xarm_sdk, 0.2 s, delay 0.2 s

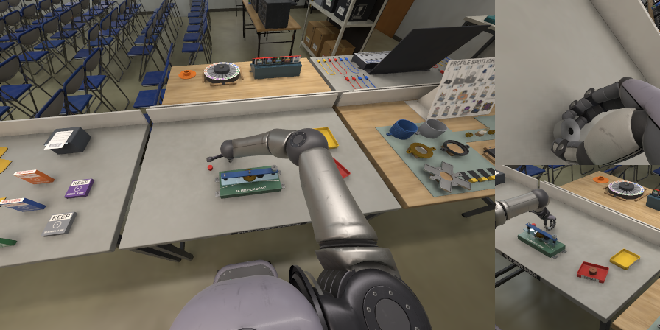R 613 6 818, 0 0 -100, 100 -5 0, 18, tips 13 23 104, 20 53 105, 5 55 105, -8 34 54. Base. Head -8 55. Camera 123 -11 1450, 57 -8 -82, -14 -99 0
arm.set_servo_cartesian([613.2, 6.0, 817.8, 180.0, 0.0, 87.1])
arm.set_gripper_position(194)
arm.move_thumb(12.5, 22.8, 104.2)
arm.move_index(20.0, 53.1, 105.2)
arm.move_middle(5.0, 54.5, 104.9)
arm.move_ring(-8.2, 33.7, 53.9)
base.move(0.0, 0.0, 0.0)
head.move(-7.9, 55.0)

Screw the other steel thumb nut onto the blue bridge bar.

arm.set_servo_cartesian([613.1, 6.1, 818.1, 180.0, 0.0, 87.1])
arm.set_gripper_position(29)
arm.move_thumb(14.4, 37.2, 99.7)
arm.move_index(19.0, 45.1, 103.2)
arm.move_middle(4.9, 46.6, 101.9)
arm.move_ring(-8.2, 33.7, 50.4)
head.move(-7.8, 54.9)
